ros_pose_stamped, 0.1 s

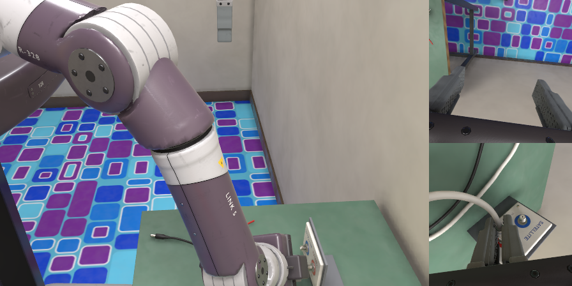R 562 -251 860, 45 58 -68, -7 78 62, 11. L 446 170 1119, 0 0 -100, 0 100 0, 94. Base. Camera 450 -712 1410, -3 83 -55, 100 2 -1
right_pose: {position: {x: 0.5618, y: -0.2510, z: 0.8599}, orientation: {x: 0.043, y: 0.915, z: 0.328, w: 0.232}}
right_gripper: {position: 0.0106}
left_pose: {position: {x: 0.4464, y: 0.1703, z: 1.1193}, orientation: {x: 0.000, y: -1.000, z: 0.000, w: 0.001}}
left_gripper: {position: 0.0940}
base: {forward: 0.0000, left: 0.0000, turn_left: 0.000}

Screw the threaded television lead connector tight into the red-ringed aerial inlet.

right_pose: {position: {x: 0.5629, y: -0.2514, z: 0.8595}, orientation: {x: 0.072, y: 0.880, z: 0.414, w: 0.222}}
right_gripper: {position: 0.0080}
left_pose: {position: {x: 0.4469, y: 0.1705, z: 1.1190}, orientation: {x: 0.000, y: -1.000, z: 0.000, w: 0.001}}
base: {forward: 0.0000, left: -0.0001, turn_left: -0.001}
